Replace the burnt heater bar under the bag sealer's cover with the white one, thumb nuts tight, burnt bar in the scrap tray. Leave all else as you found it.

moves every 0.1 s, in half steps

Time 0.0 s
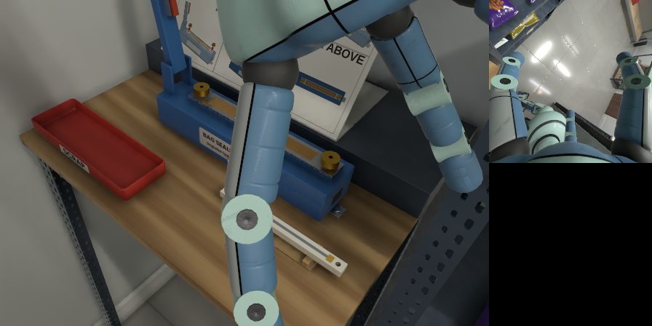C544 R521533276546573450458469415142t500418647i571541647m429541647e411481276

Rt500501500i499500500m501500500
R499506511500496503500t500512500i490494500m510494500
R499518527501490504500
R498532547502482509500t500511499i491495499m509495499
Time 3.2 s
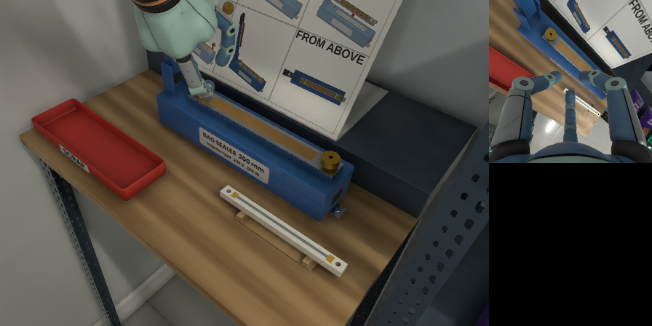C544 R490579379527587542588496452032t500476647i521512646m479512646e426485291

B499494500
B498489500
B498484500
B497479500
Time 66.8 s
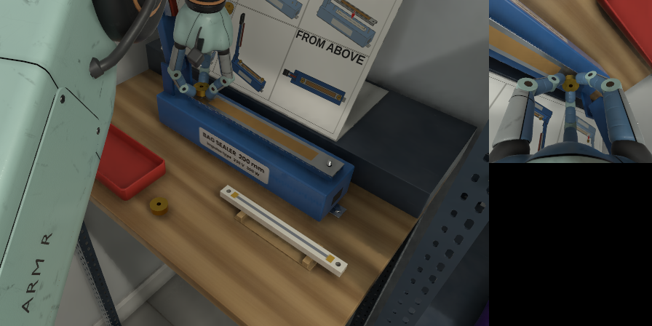C544 R486605407493600505413491548021t500482646i516509646m483510647e474523320

R498498501506404495500
R498498501506402495500
R497498500507402496500
R497498500507404496500
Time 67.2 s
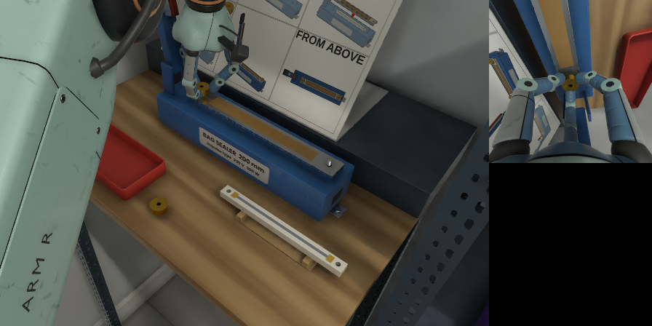C544 R486605407493600505403495477021t500482646i516508646m483510647e474523320

R497498500507404496500
R497500500507402496500
R497500500507404496500
R497498500507416496500
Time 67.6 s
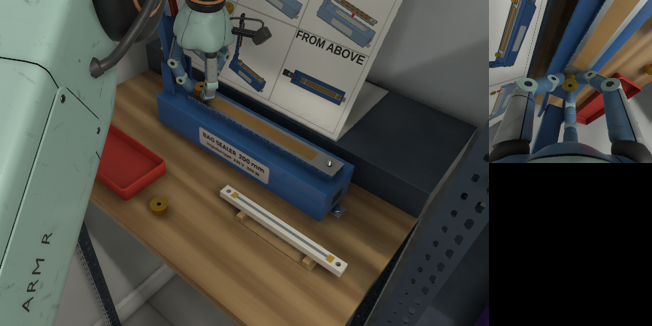C544 R486605407493600505441500419021t500481646i516508646m484510647e474523320

R497498500506434498500t500514493i483491490m520491489
R497500500503462497500t500505498i494497497m507497497
Rt500499500i501501500m499500500
R497498500500498500500t500497500i502501500m497502500
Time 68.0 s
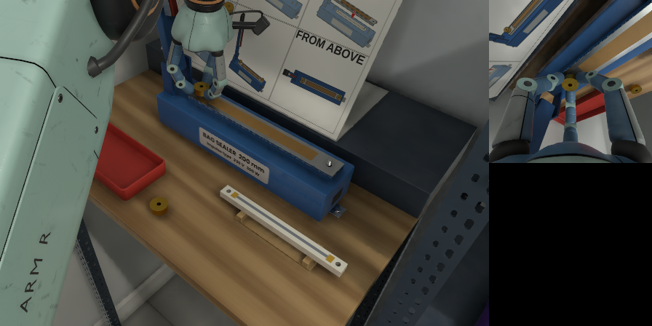C544 R485605407494600506462503407024t500480647i518509646m482510647e474522320

Rt500496500i503502500m496502500
hold
Rt500499500m498501500
hold
Rm499501500
Ri501501501
Rt500499500
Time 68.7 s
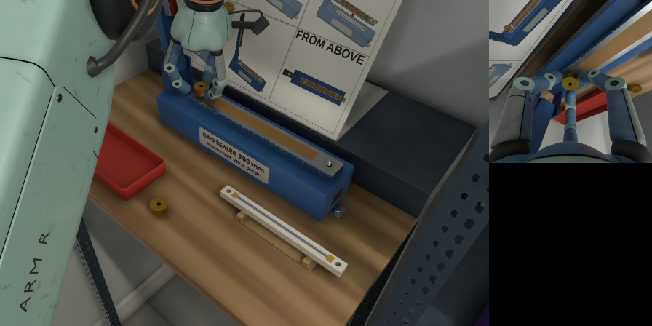C544 R485605407494600506462503407032t500476647i521511647m479513647e474522320

hold
Ri500501500
R500502500500504500500
R500502500498526501500
R500500500495554504500
R500500500494580505500
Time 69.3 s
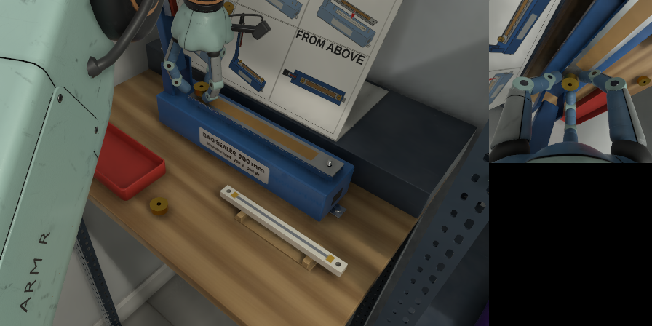C544 R485605407493600505444501417032t500476647i521512646m478513647e474523320

R500500500494598505500
R500500500494606505500
R498502501493608504500m498499500
R498500501493608504500
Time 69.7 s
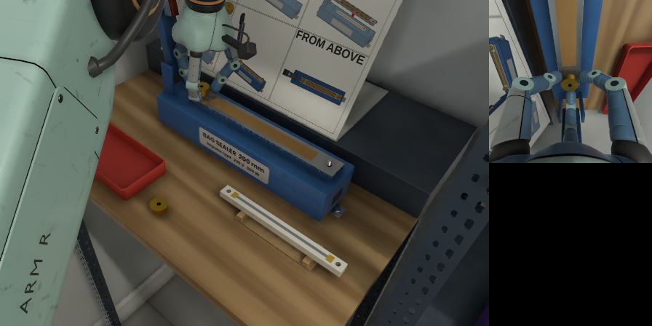C544 R485605407493600506402495479032t500476647i521512646m480512647e474522320

R498500501492608507500
R500500500494606505500
R501502502491606505500
R500500500491608505500
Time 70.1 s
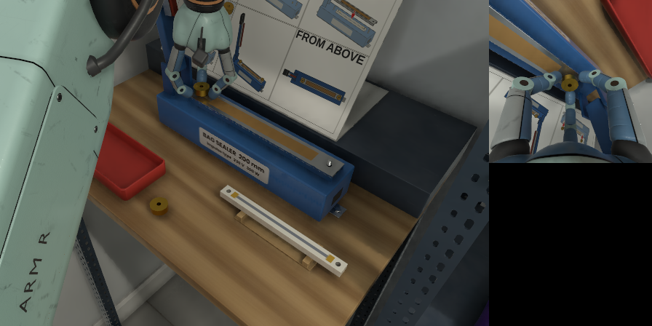C544 R485605407493600506418491556032t500476647i521512646m479512647e474522320

R500500500494608505500
R500500500494608505500
R500500500492608507500
R500500500492606507500
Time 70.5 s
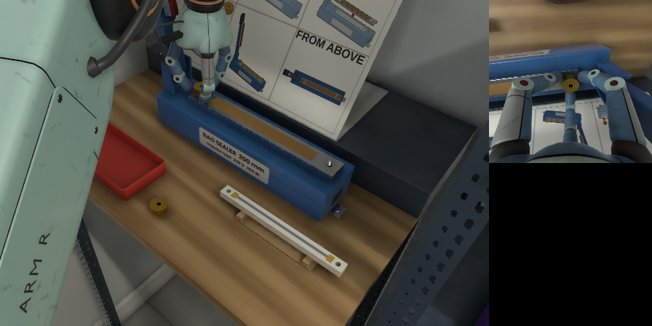C544 R485605407493600506485493599031t500476647i520509646m479512647e474522320

R498500501494604505500
R500500500494590502500
R500500500494570502500t500505500i496499501m504498500
R500502500497540503500i496498500
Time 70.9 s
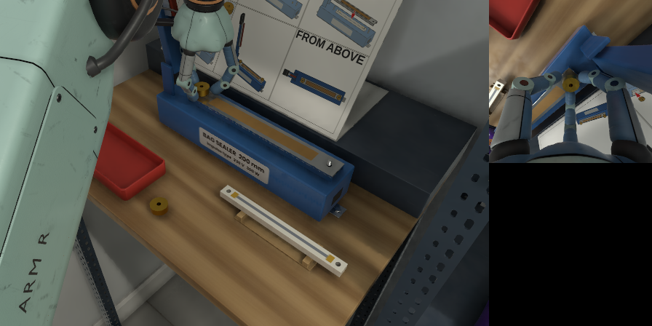C544 R485605407494600506550498587030t500477647i520511646m479512647e474522320

Rt500505500i496498500m505498500
R500500500t500505500i499500500m501500500
Rt500504498i494497497m506497497
Rt500511494i484491491m516491491
Rt500518490i475486485m524486485
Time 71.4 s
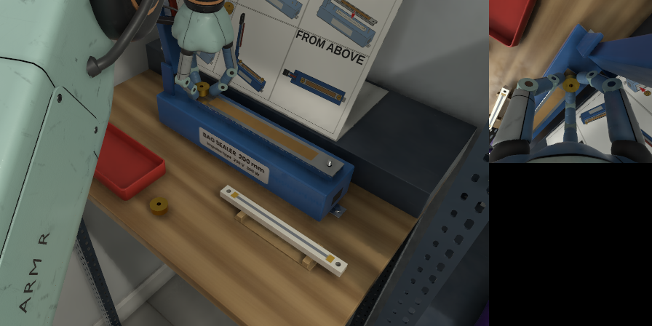C544 R485605407493600506554499584023t500481646i517510646m482510646e474522320

Rt500519490i474486484m526485484
R500498500500498500500m525487485
R500498500502484499500
R500498500502470499500i475488485
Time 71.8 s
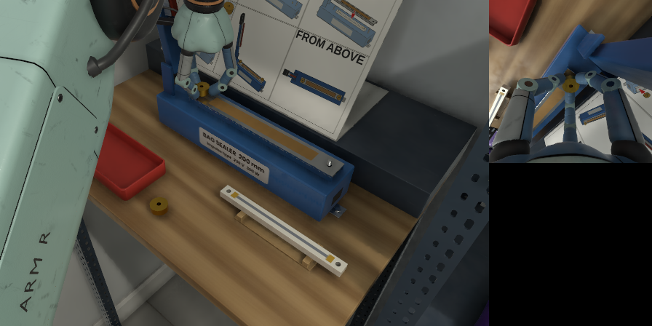C544 R485605407493600506550498587021t500482646i516508646m482509646e474522320

R500498500502464499500
R500498500503464497500
R500498500503464497500
R500498500502464499500
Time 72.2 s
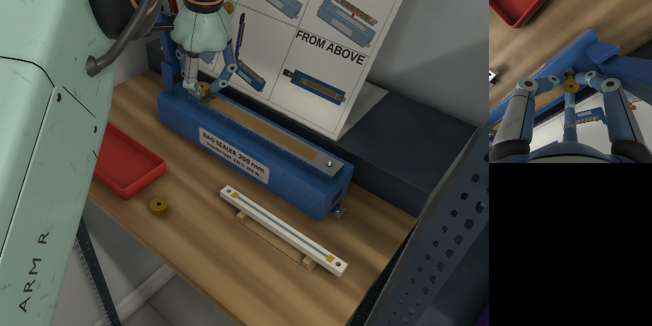C544 R485605407494600506525496597021t500482646i516508646m482509646e474522320

R501498502502462499500
R501498502504462499500
R500498500504464499500
R500498500503464497500i476489485m527488484
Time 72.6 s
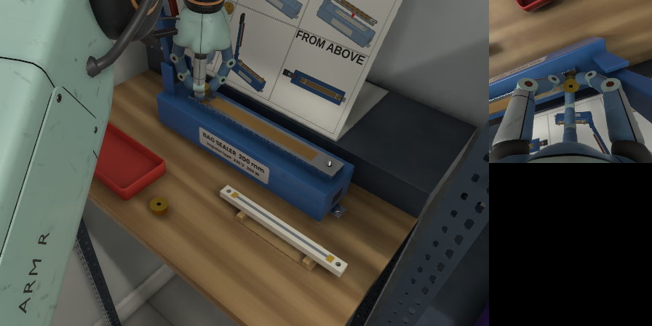C544 R485605407493600506497494600021t500482646i516508646m482509646e474522320

R501498502502464499500
R501498502502464499500
R501498502503464497500
R500498503504462499500
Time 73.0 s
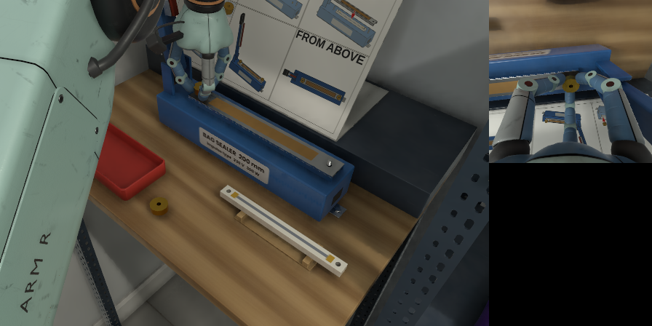C544 R485605407494600505470493595021t500482646i516508646m482509646e474522320

R500498503504462499500
R500498503503464497500
R498498501503464497500
R498498501503460497500
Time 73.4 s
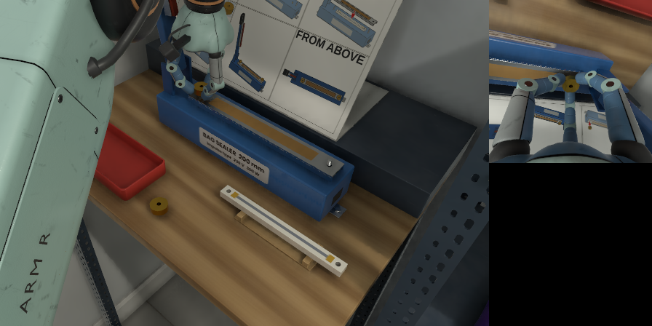C544 R485605407494600505445492583021t500482646i516508646m482509646e474522320

R500498503506438498500
R500498503506416498500
R498498501507406496500
R497498503507404496500
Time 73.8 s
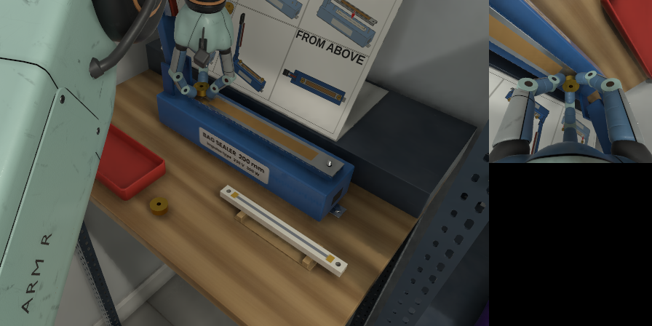C544 R486605407493600505408492539021t500482646i516508646m482509646e474522320

R497498503506404495500i475490485
R497498503506404495500
R496498501507404496500
R496498501507404496500
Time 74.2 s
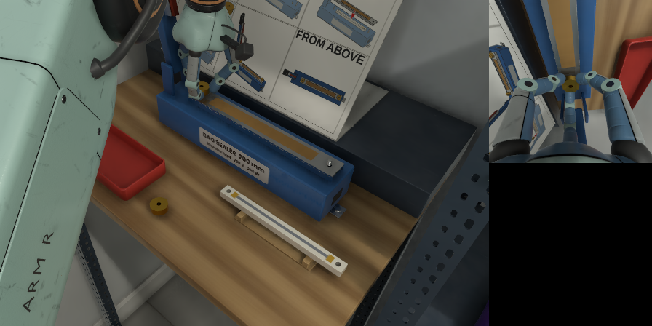C544 R486605407494600505405495468021t500482646i515509645m482509646e474523320

R496498501507402496500
R496498501507404496500i476490486m528489483
R494498500507418496500
R494498500506434498500t500514493i481492490m522491488
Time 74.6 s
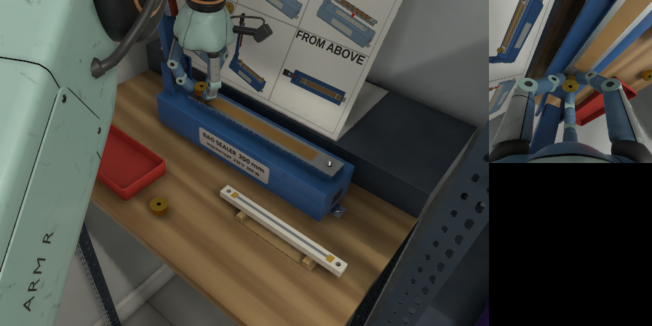C544 R486605407494600505447501415021t500482646i515509645m482509646e474523320

R494498500503460500500t500505498i493497497m508497497
Rt500499500i501501500m499500500
Rt500497500i502502500m497502500
Ri502502500m497502500
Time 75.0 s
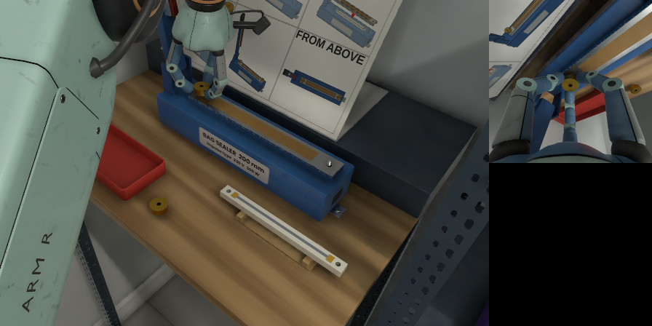C544 R486605407493600505463503407026t500479646i518509646m480509647e474523320

Rt500499499
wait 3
Ri499500499
hold
hold
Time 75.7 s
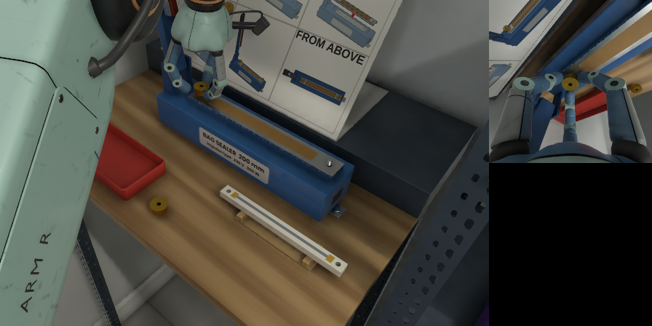C544 R485605407493600506462503407029t500478646i519511645m478511647e474523320

R500500500498526501500i499500500
R500502500497556503500
R500502500495582504500
R500500500493598504500
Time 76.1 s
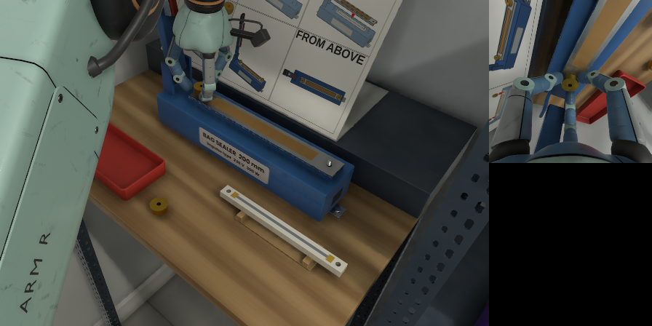C544 R485605407493600506425499434028t500478646i519511645m481512646e474522320

R500500500491606505500
R498502501491608505500
R498500501494608505500
R498500501494606505500m498500500
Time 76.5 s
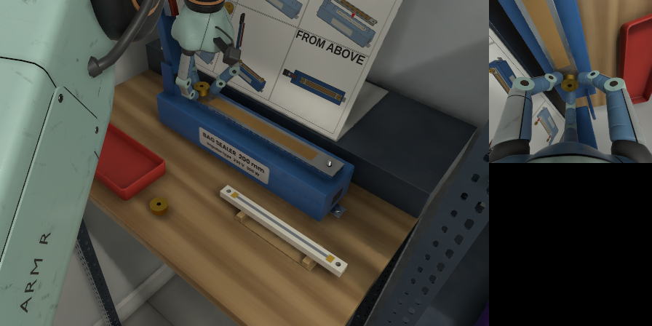C544 R485605407493600506401493509028t500478646i518511645m481511646e474522320

R500500500494608505500m497499500
R500502500491610505500
R500500500491608505500
R500500500492606507500
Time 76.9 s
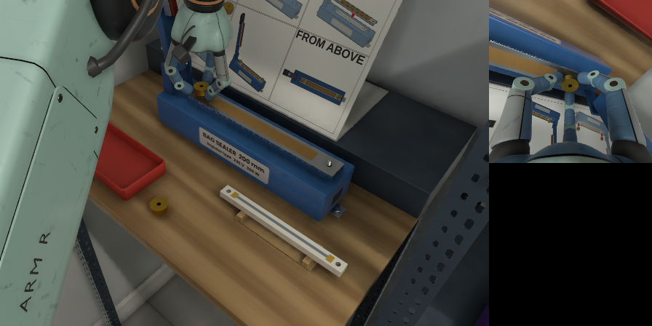C544 R485605407493600506438492578029t500478646i518511645m478511646e474522320

R500500500494608505500
R500500500494608505500i501500500m501500500
R500500500492608507500t500499501i502501501m501501500
R500500500492606507500
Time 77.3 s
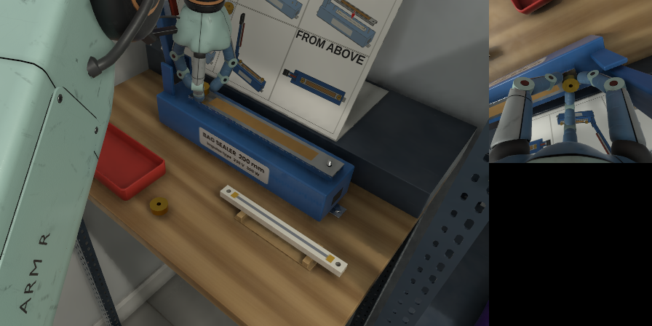C544 R485605407493600506515495599029t500478646i519510646m478511646e474522320

R500500500493588504500
R498500501494568502500t500504500i497499501m505498500
R500500500498538501500t500505500m509496500
R500500500500514500500i496498500m504498500
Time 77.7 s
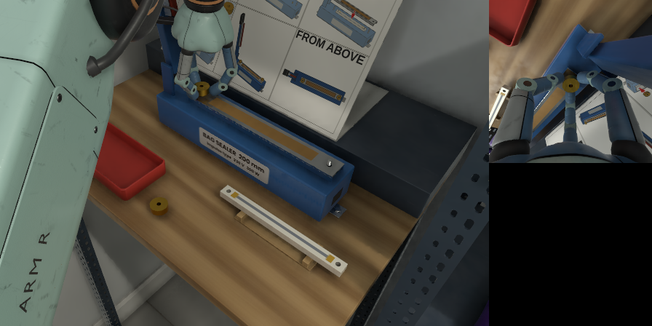C544 R485605407493600506554499584025t500480647i518510647m482510647e474522320

R500500500500502500500t500505500i499500500m499501500
Rt500507497i489494495m510494495
Rt500514493i480489489m520488489
R501500502500498500500t500514492i480488488m522487488
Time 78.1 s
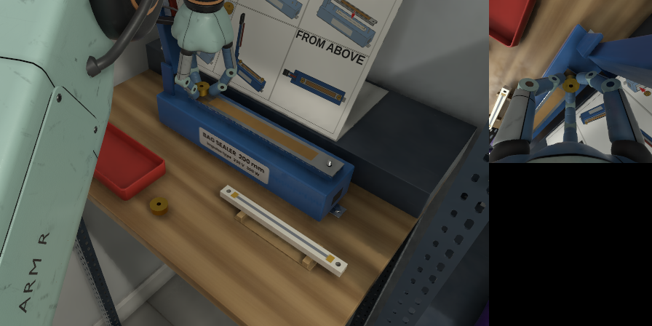C544 R485605407493600506554499584021t500482646i516509647m482510647e474522320

R500500500500484500500i481489489m520488488
R500500500502470499500m520490489
R500500500503464497500
R500498500503464497500
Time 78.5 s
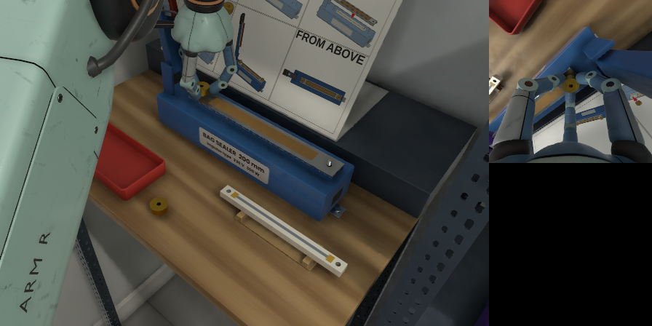C544 R485605407494600506535497594021t500482646i516509646m483509647e474522320

R500498500502464499500
R500500500502462499500
R500500500503462497500
R500498500504464499500
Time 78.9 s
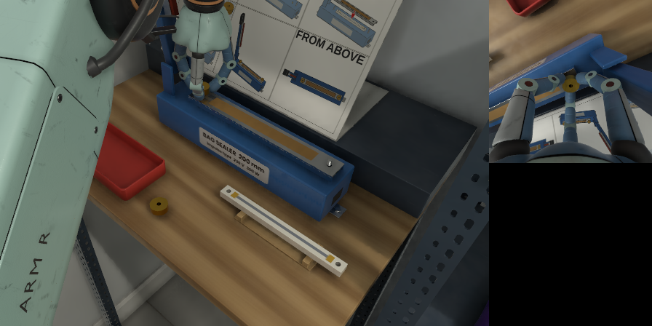C544 R485605407494600506507495600021t500482646i516509646m483509647e474522320

R500498500503464500500
R500500500502464499500
R498500501503464497500
R498498501503464497500
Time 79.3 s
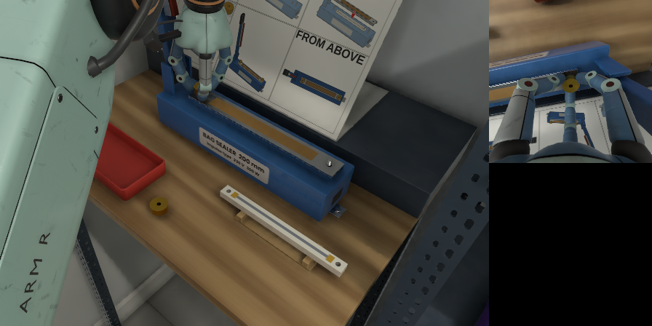C544 R485605407493600506480493598021t500482646i516509646m483509647e474522320

R500498500502464499500t500515493i480489488m521489488
R500500500502464499500t500517491i478488486m524488485
R498500501503462497500t500515493i480489488m522489487
R498498501503464497500t500513494i482490490m520490489
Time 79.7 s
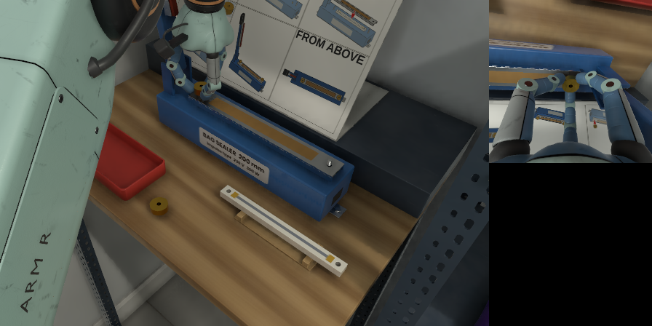C544 R485605407494600505453492588021t500482646i516509646m483509647e474523320

R498498501503464497500t500514493i481489489m521489488
R498500501504460499500t500517492i478488487m524488486
R498498501504438499500t500519490i476487484m526487483
R498498501505416496500t500520489i475486483m527486482
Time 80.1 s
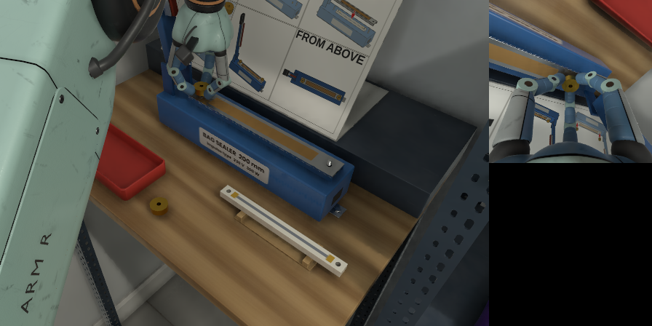C544 R485605407493600505423491563021t500482646i515509646m482509647e474523320

R498500501506406495500m528486482
R498498501507404496500i476486484
R498498501507404496500
R498498501507402496500
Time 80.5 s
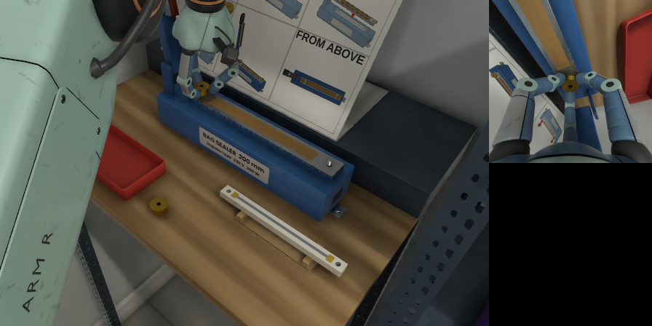C544 R486605407493600505400494495021t500482646i515509646m482509647e474523320

R498498501507404496500
R496498501507402496500
R496498501507404496500
R497498500507404496500
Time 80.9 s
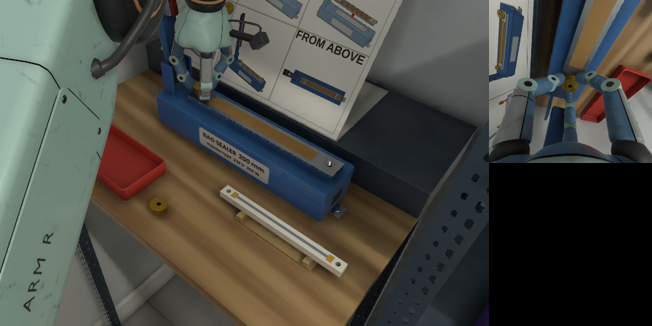C544 R486605407493600505429499430021t500482646i515508646m483509647e474523320

R497498500507416496500
R497498500506432498500t500515493i482490490m521490488
R497498500504462499500t500505498i493496497m508496497
Rt500499500i501501500m499501500
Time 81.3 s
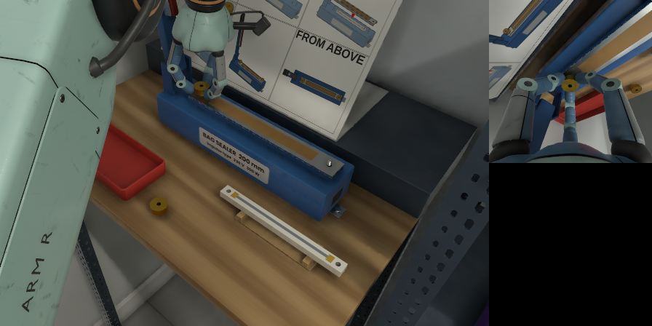C544 R486605407494600506462503408022t500481646i516508646m482509647e474523320

R497498500500498500500t500497500i502502500m497502500
R497500500t500497500i502502500
Rm498501500
Rt500499499
hold
Rt500501500
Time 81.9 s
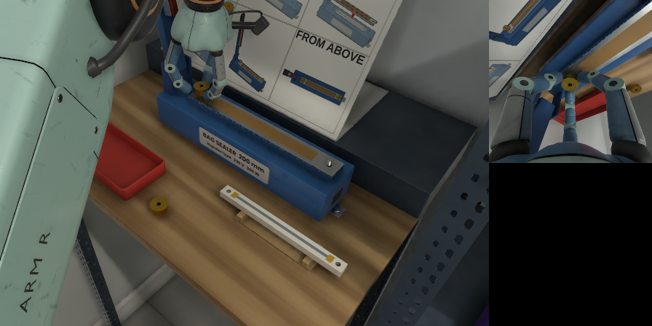C544 R485605407494600505462503407028t500478646i519511646m480510647e474523320

Rt500501500
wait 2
R500500500498528501500
R500500500497556503500
R500498500495582504500
